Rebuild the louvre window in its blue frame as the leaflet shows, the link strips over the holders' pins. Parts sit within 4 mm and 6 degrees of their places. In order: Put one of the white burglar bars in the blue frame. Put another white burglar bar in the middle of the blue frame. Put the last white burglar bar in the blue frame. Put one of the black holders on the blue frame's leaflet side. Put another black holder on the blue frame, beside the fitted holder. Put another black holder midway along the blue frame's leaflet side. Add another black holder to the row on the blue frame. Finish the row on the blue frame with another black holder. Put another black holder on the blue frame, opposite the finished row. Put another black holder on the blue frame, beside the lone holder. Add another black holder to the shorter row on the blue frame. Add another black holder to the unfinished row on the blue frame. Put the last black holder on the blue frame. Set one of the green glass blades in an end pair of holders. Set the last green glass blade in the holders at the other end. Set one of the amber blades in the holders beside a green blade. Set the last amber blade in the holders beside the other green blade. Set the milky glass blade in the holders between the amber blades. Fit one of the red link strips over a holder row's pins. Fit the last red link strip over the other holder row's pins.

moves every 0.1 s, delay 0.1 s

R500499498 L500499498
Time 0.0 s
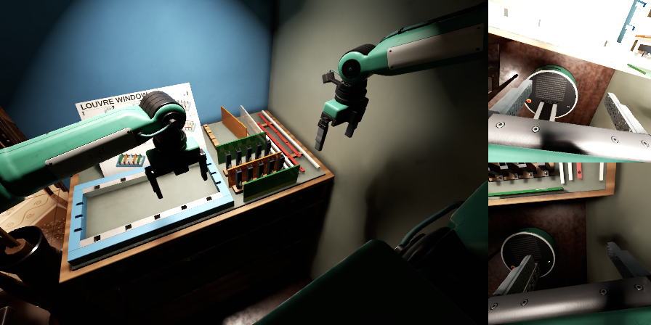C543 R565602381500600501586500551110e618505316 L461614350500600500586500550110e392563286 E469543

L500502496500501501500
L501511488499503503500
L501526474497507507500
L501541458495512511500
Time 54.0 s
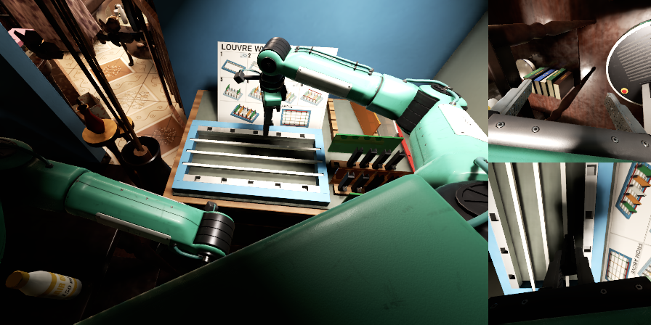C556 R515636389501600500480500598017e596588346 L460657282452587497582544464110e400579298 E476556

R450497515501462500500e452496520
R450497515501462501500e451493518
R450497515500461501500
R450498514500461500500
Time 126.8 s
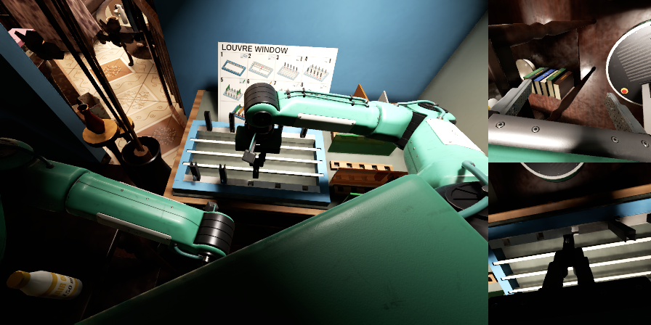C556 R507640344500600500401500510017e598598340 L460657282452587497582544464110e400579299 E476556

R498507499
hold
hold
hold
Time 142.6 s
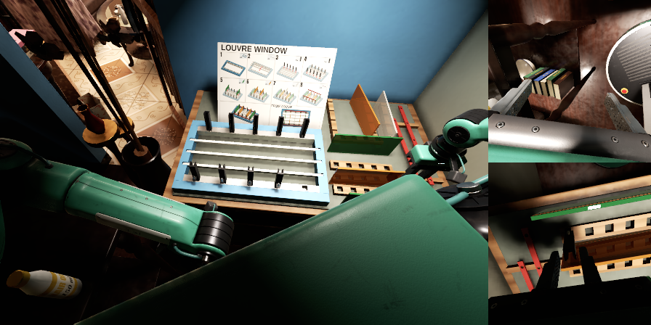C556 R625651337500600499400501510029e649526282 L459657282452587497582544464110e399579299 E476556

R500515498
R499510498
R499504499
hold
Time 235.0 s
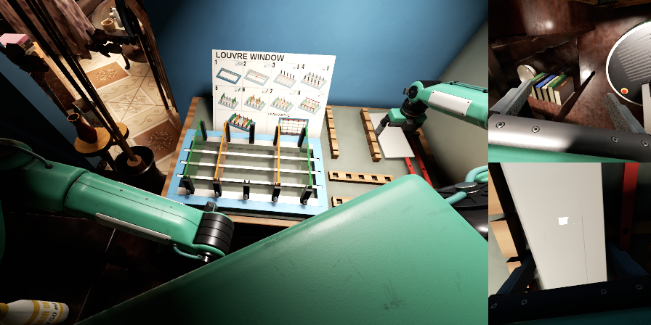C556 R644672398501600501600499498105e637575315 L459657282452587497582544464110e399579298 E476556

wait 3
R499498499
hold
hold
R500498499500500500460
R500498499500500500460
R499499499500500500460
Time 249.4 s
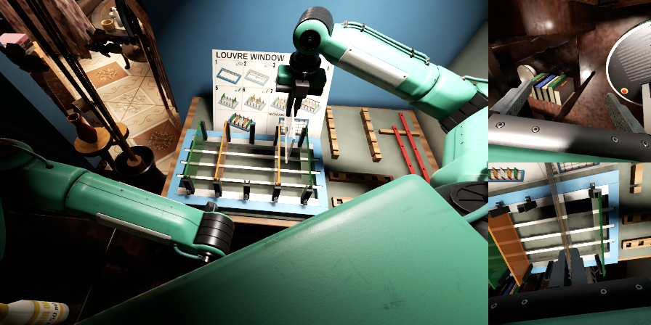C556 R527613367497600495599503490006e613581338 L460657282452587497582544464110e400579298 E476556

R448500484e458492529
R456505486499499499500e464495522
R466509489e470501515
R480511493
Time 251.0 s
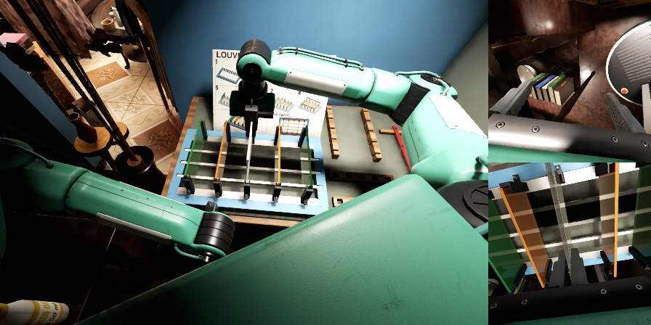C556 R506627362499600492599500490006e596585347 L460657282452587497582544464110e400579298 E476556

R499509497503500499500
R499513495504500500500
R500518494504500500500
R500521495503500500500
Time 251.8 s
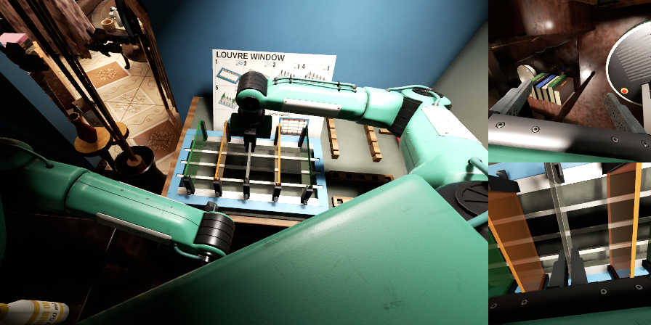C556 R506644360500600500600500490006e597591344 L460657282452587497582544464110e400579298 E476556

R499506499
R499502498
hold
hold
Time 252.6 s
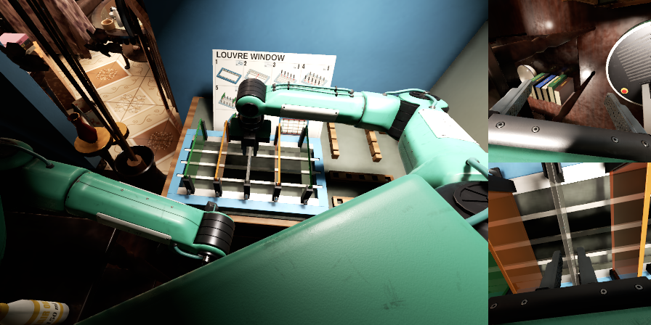C556 R505647360500600500600500490023e597592344 L460657282452587497582544464110e400579299 E476556

hold
hold
hold
R500499499
Re500496502
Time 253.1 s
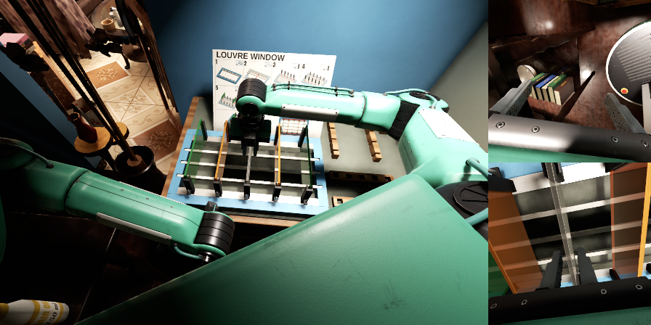C556 R506647360500600499600500490023e597592344 L460657282452587497582544464110e400579299 E476556

R500499499
hold
hold
R500490499
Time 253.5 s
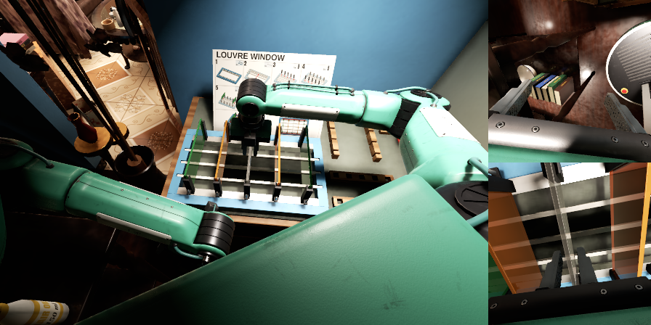C556 R506647360500600499600500490023e597591344 L460657282452587497582544464110e400579299 E476556

R500482499
R501477499
R505476498
R518479497
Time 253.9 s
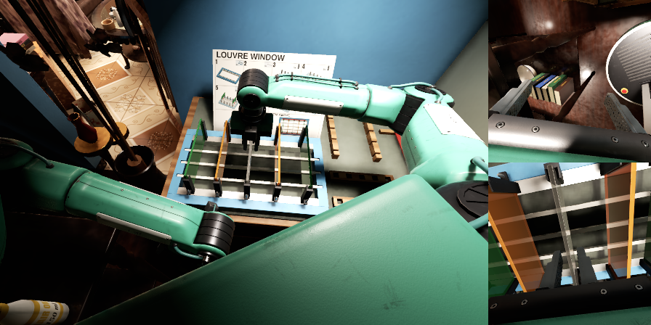C556 R507638361500600500600500490023e598588345 L460657282452587497582544464110e400579299 E476556

R532484497
R546491496
R555495495
R558498495
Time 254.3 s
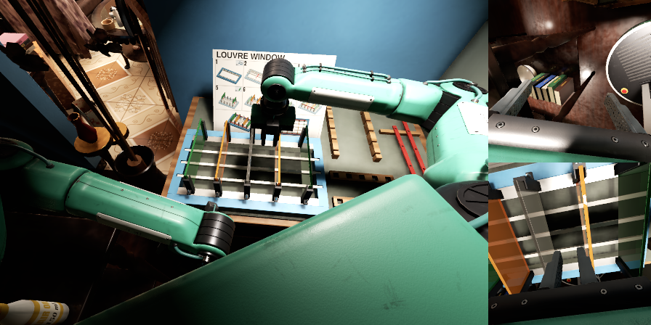C556 R526633359500600500600500490023e616581336 L460657282452587497582544464110e400579298 E476556

R558500495500499500500
R557500496
R558500496
R558500496
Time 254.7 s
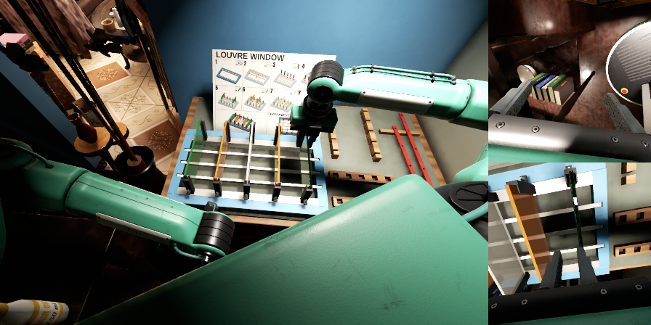C556 R552634358500600500600500491023e636568319 L460657282452587497582544464110e400579299 E476556

R558500495
R558500495
R558500496
R558500496
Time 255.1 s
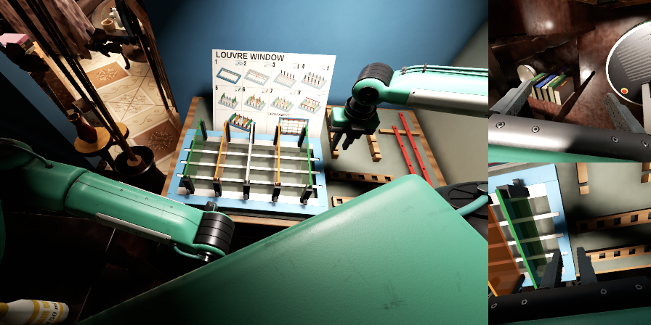C556 R581634357500600500600500491023e647552302 L459657282452587497582544464110e399579299 E476556

R558500496500499499500e513470464
R558500496
R558500496
R558500495
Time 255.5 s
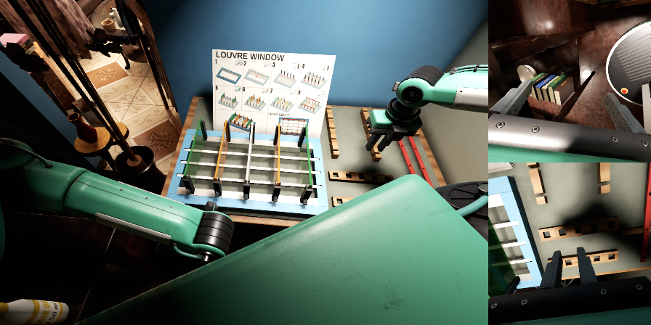C556 R604635355500600500600500492023e651539287 L459657282452587497582544464110e399579299 E476556

R558500495501500500500
R558501496
R557504496
R553513496e501500494
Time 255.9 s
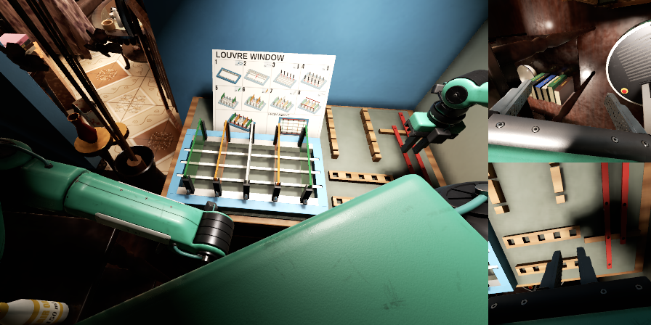C556 R629636354500600500600500492023e651531278 L459657282452587497582544464110e399579299 E476556

R547523496e502508501
R536534497
R525542498
R514542498
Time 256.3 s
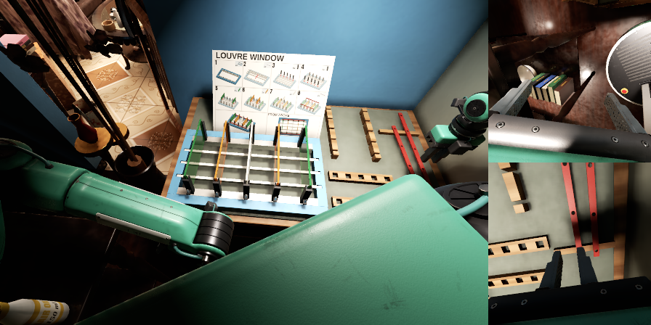C556 R646651353500600500600500492023e651536282 L459657282452587497582544464110e399579299 E476555

R505536498
R501525498
R500515498
R499506499
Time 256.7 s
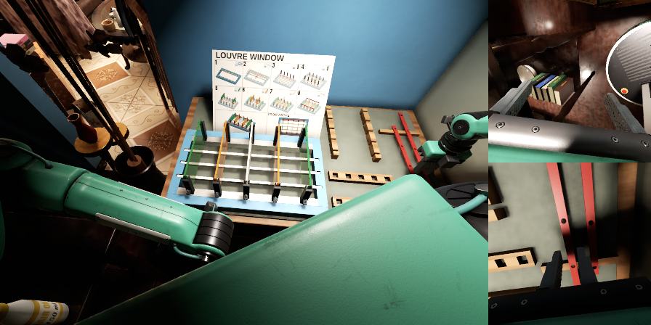C556 R648664353500600500600500492023e651541288 L459657282452587497582544464110e399579298 E476555

R499501499
hold
hold
R499504498
R499510498
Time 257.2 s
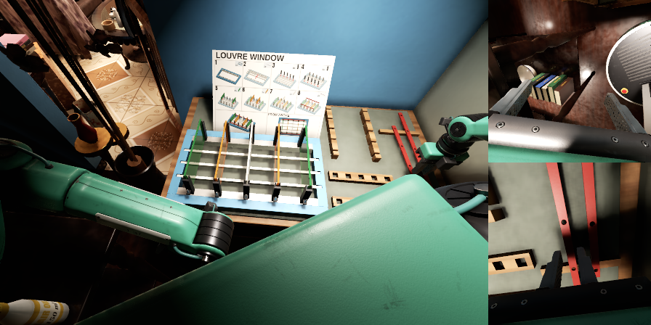C556 R648665353500600500600500492023e651542289 L459657282452587497582544464110e399579299 E476555

R499513499500499500500
R499514499
R500512498
R500508499
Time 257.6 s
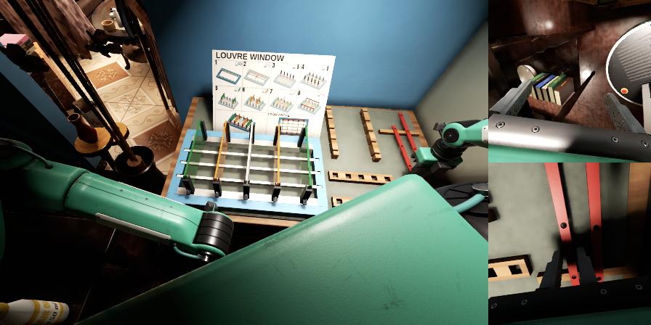C556 R648671352500600500600500493023e650545292 L459657282452587497582544464110e399579298 E476556

R499503499
hold
hold
R500499499500500500477
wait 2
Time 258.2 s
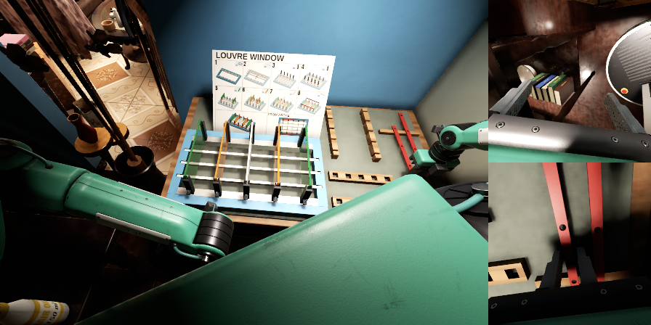C556 R648673353500600500600500493023e650546293 L459657282452587497582544464110e399579299 E476556

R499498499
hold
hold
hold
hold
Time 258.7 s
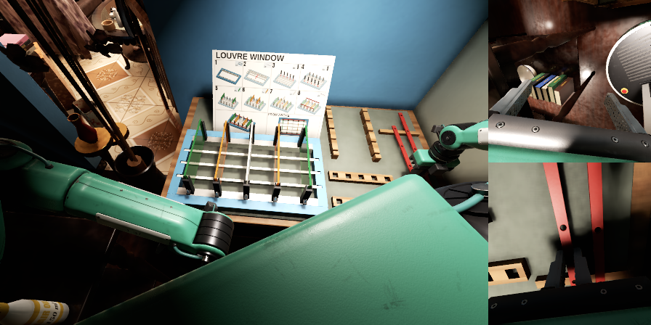C556 R648673353500600500600500493013e650546293 L459657282452587497582544464110e399579299 E476556

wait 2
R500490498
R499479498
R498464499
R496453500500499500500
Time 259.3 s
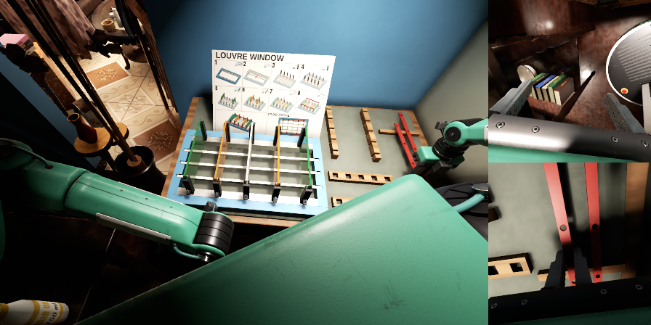C556 R647661353500600500600500493014e651541288 L459657282452587497582544464110e399579298 E476555

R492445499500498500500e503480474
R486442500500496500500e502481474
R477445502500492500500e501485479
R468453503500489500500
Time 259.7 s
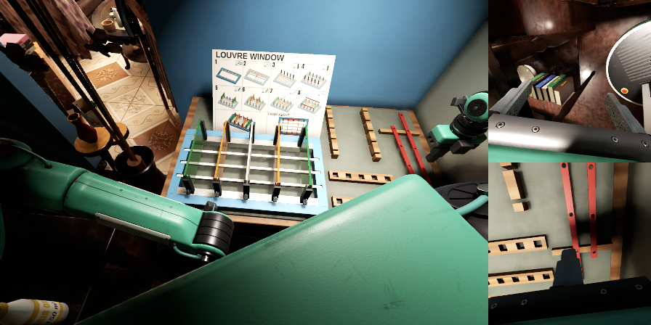C556 R640637354501600501600499502000e652532277 L459657282452587497582544464110e399579299 E476556

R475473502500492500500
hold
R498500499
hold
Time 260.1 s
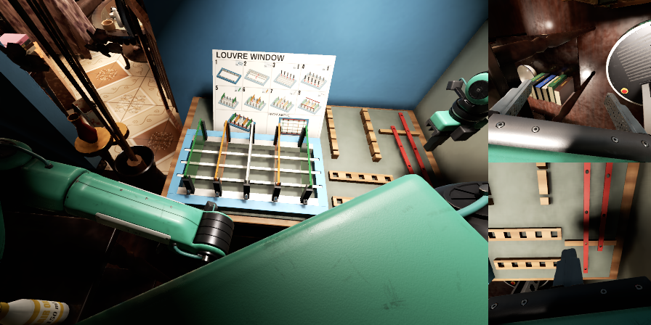C556 R636633354501600501600499507000e652530275 L459657282452587497582544464110e399579299 E476556

hold
R499497498500500500522
R500491498
R503486498500501500500
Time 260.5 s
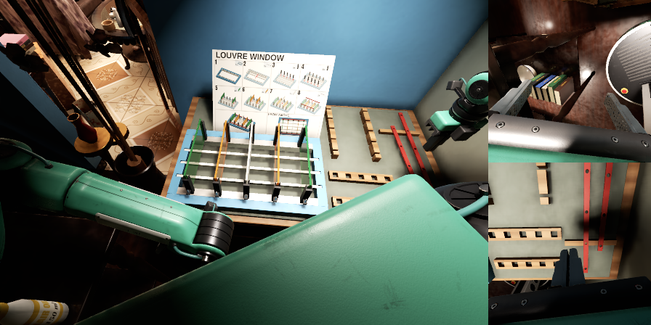C556 R636632354501600500600499507022e652530275 L459657282452587497582544464110e399579299 E476556

R510488497500504500500
R517493496500506500500
R518503496500506500500
R516514497500505500500
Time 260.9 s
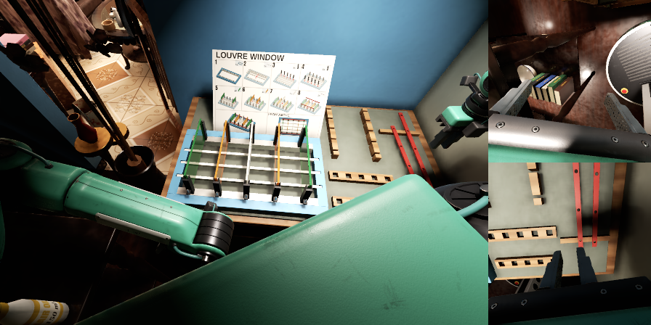C556 R643631353501600500600499499022e651528273 L459657282452587497582544464110e399579299 E476556

R513530497500504500500
R510541497501503500500
R506547498501502500500
R503547498500502500500
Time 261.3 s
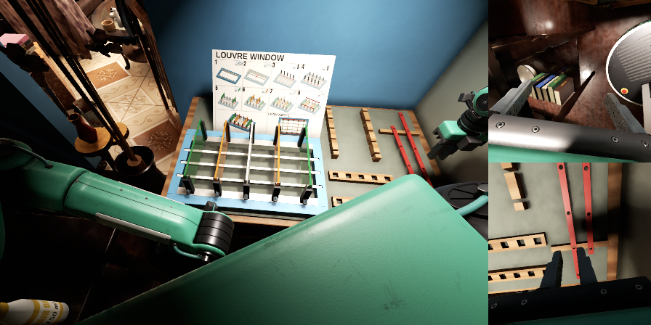C556 R647647353500600501600500495022e652534279 L459657282452587497582544464110e399579299 E476555

R501541498
R500532498
R500521498
R500513498
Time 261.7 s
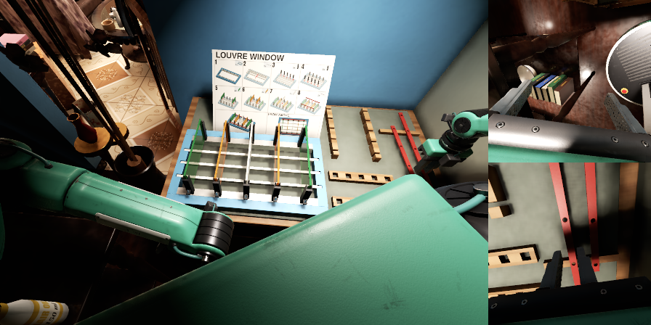C556 R647662352500600500600500494022e651540287 L459657282452587497582544464110e399579298 E476556

R499506498
hold
hold
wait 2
R500508500
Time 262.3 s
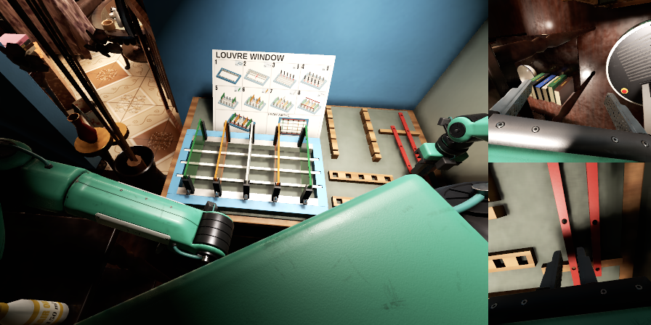C556 R647664352500600500600500494022e651541288 L459657282452587497582544464110e399579299 E476556

R500517500
R499518500
R499514499
R500507499
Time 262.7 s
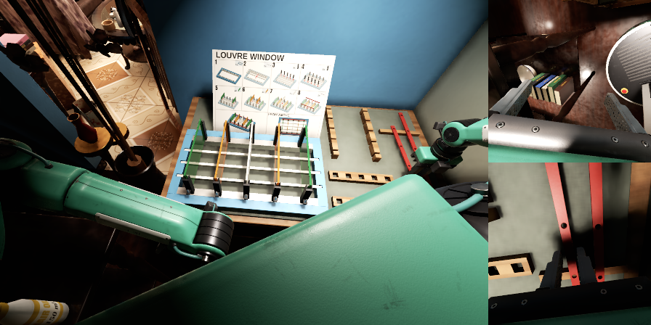C556 R647671353500600500600500494022e650545292 L459657282452587497582544464110e399579298 E476556

R500501498
hold
R499499498501500500478
R499499499
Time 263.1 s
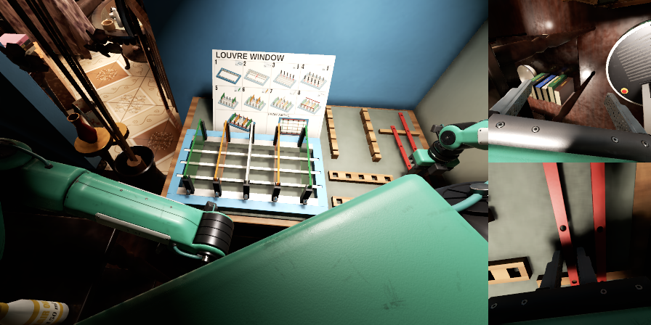C556 R647672353500600500600500494022e650545293 L459657282452587497582544464110e399579299 E476556

hold
hold
hold
hold
R500490499
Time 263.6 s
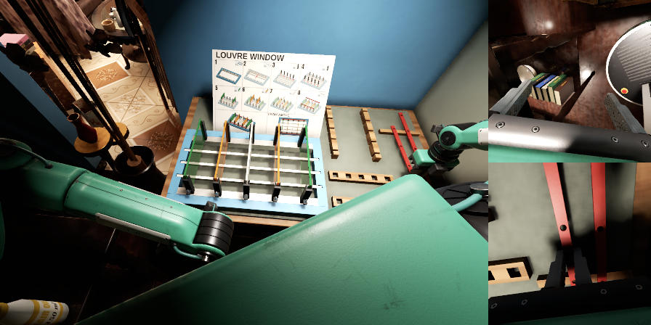C556 R647672353500600501600500494013e650545293 L459657282452587497582544464110e399579299 E476556

R499479499
R498465499e504487482
R496453499500499500500
R492444499500497500500
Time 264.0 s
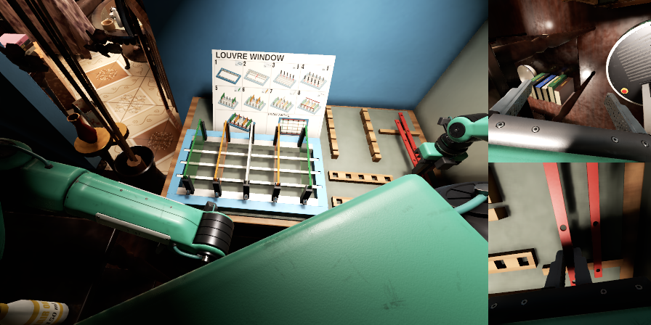C556 R646655353500600501600500495013e651539285 L459657282452587497582544464110e399579299 E476555

R486442500500495500500
R477445502500493500500
R468452503500490500500
R458467504500486500500
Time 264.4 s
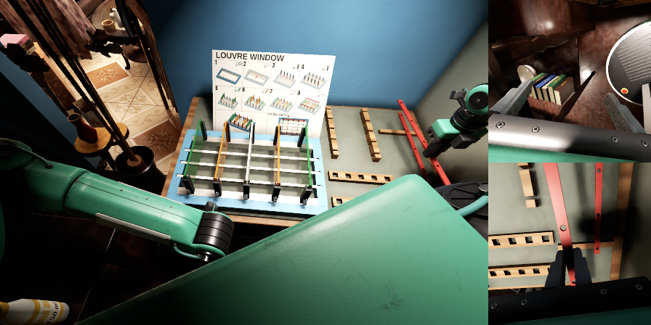C556 R637635354501600501600499505013e652531276 L459657282452587497582544464110e399579299 E476556

R450481505500484500500
R444491506499482500500e501515516
R440497507499480501500
R438499508500480501500
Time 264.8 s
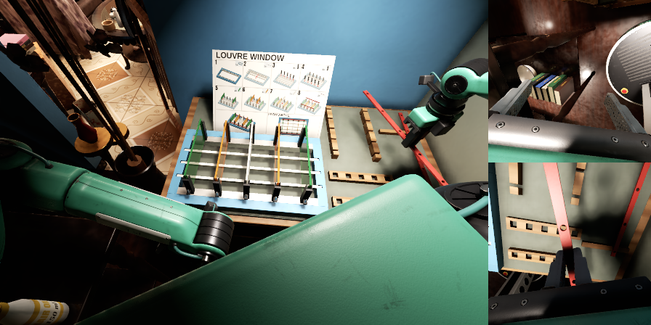C556 R613630357500600500595500532013e652535282 L459657282452587497582544464110e399579299 E476556

R439499509501480500500
R440499511501480500500
R440499513500480500500
R440499515500480501500
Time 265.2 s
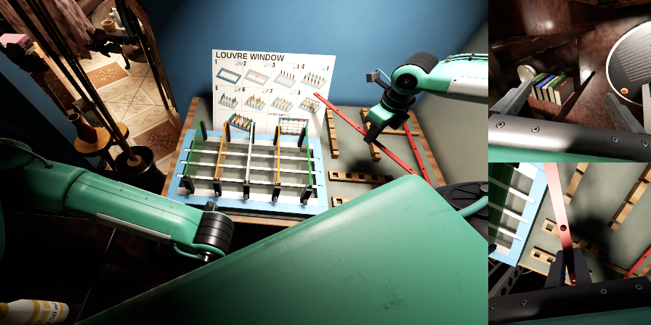C556 R587630363501600500580499560013e648549298 L459657282452587497582544464110e399579299 E476556

R441499517500480501500
R442499519501480500500
R442499520501480500500
R443498523500480500500e462533546
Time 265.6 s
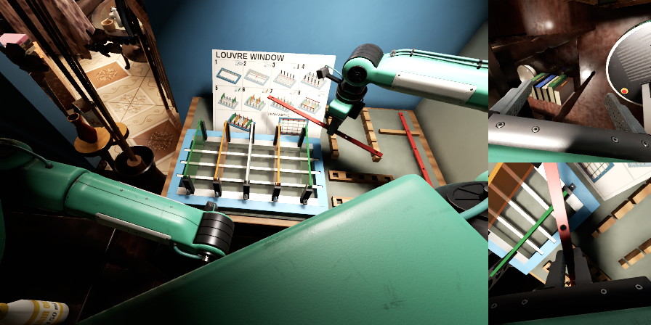C556 R561630371500600500558500581013e637566318 L459657282452587497582544464110e399579298 E476556

R444498525500480500500e457528545
R445499526501480500500e454523542
R446501526501480500500e452521538
R448505526501481501500
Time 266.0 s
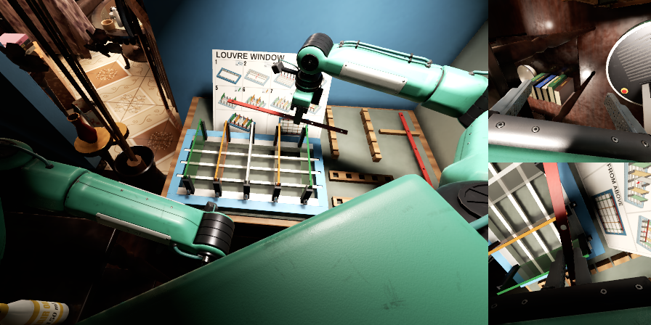C556 R537630383500600500531500595013e617577336 L460657282452587497582544464110e400579298 E476556

R452512523501483501500
R464521517501487500500
R477529511501492500500
R489535505501496501500
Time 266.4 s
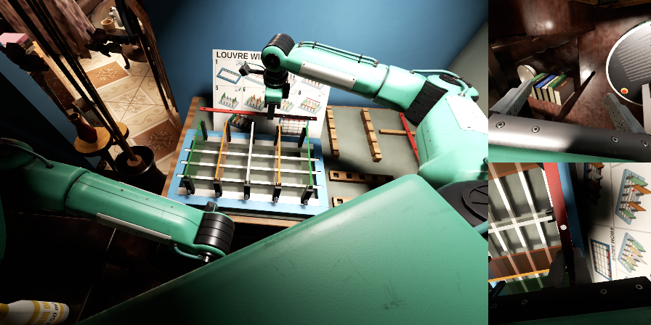C556 R521639392500600500510500599013e601584345 L460657282452588497582544464110e400579298 E476556

R498536500
R501528498
R501518498
R500508499
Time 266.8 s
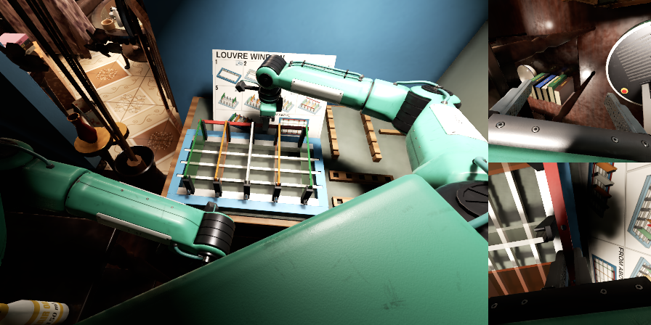C556 R520652392500600501509499600013e599589344 L460657282452587497582544464110e400579298 E476556

hold
hold
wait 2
R500499498
R499501497
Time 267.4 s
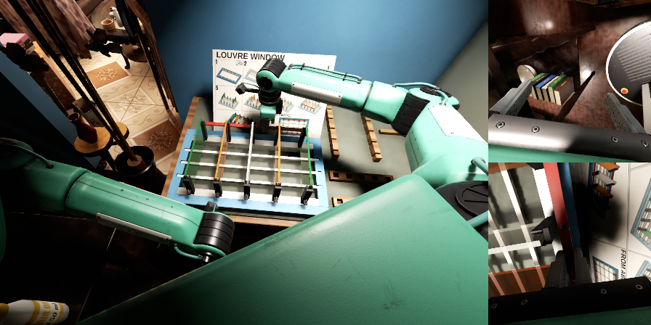C556 R520653392500600501509499600013e599589344 L460657282452587497582544464110e400579298 E476556

R499503496
R499503496
R499503497
R499504498
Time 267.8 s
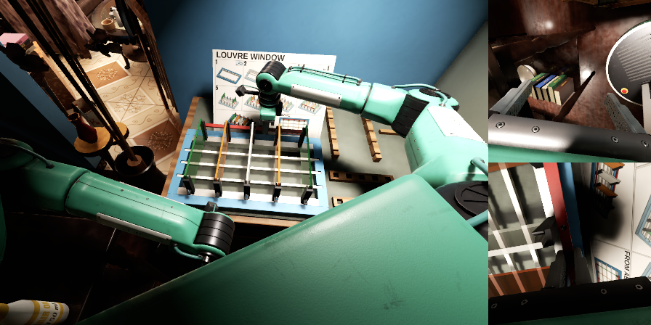C556 R520655392500600501510499600013e599590343 L460657282452587497582544464110e400579298 E476556

R499504498
R499504498
R499504498
R500504499
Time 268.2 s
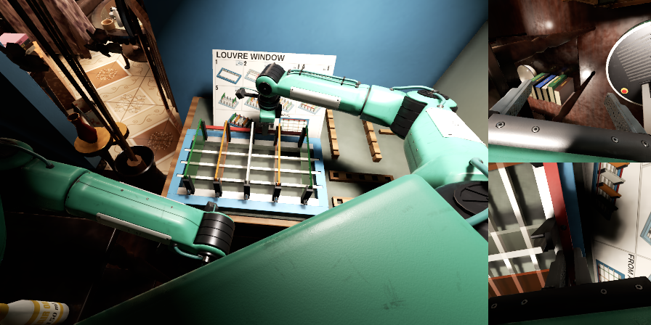C556 R520657391500600501509499600013e599591343 L460657282452587497582544464110e400579298 E476556

R500504499
R499504499
hold
hold
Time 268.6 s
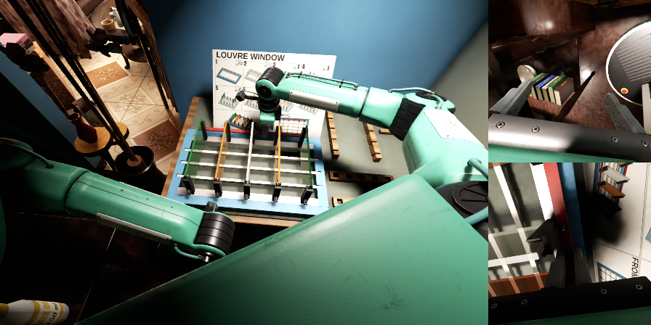C556 R520660391500600501510499600013e599592343 L460657282452587497582544464110e400579298 E476556

hold
hold
R500499498500500500510
R500499498500500500508
hold
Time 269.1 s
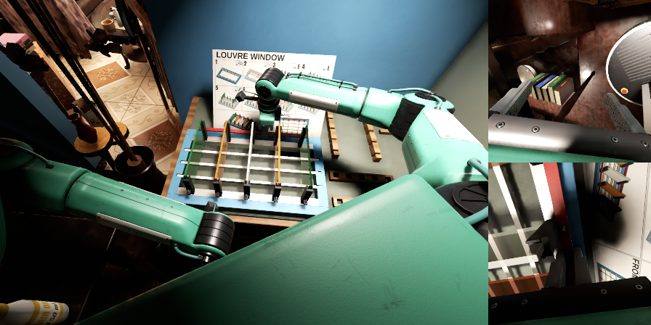C556 R520660391500600501509499600023e599592343 L460657282452587497582544464110e400579298 E476556

hold
hold
hold
R499490499
R500478499
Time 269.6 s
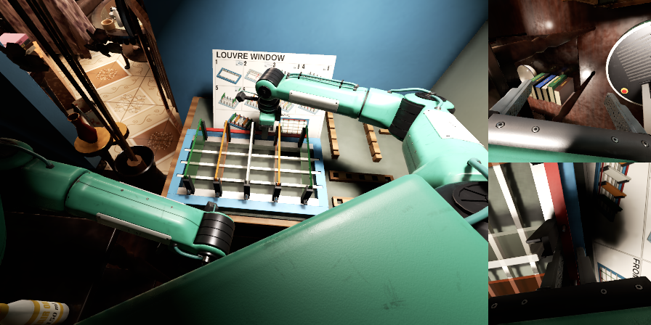C556 R520657391500600501509499600021e599591343 L460657282452587497582544464110e400579298 E476556

R502464499e504484505
R505454497500502500500
R512448497500504500500
R521449495500506500500
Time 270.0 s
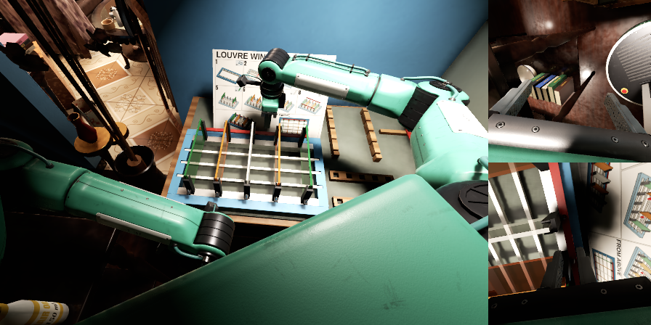C556 R523640391500600501513499599021e604584344 L460657282452587497582544464110e400579298 E476556

R531460494500510500500
R541476493499513499500
R550493492499516499500
R556505491500518500500
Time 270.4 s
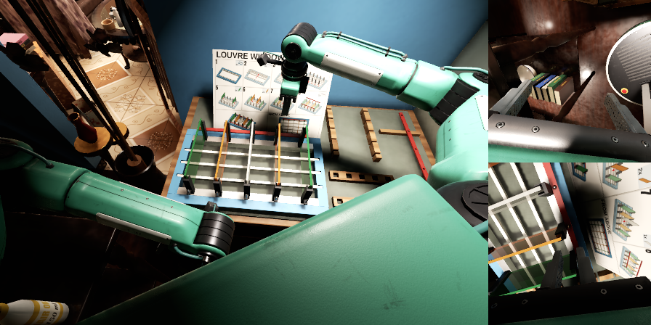C556 R540628389500600501531499595021e617577336 L460657282452587497582544464110e400579298 E476556

R559512490500519500500
R560512490500520500500
R559512490500519500500
R559512490500519500500
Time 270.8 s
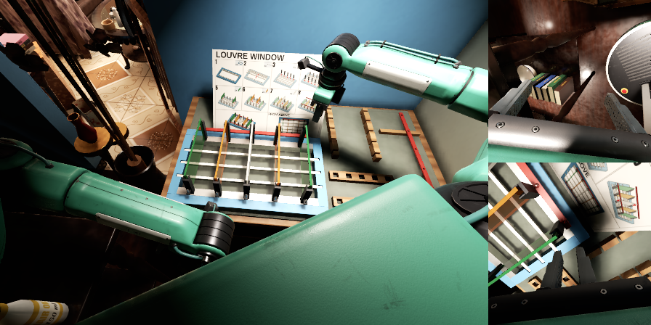C556 R566634385500600501558499582021e634569321 L459657282452587497582544464110e399579299 E476556

R559513490499519500500
R559512490500519500500
R559512490500519500500
R560512490500519500500
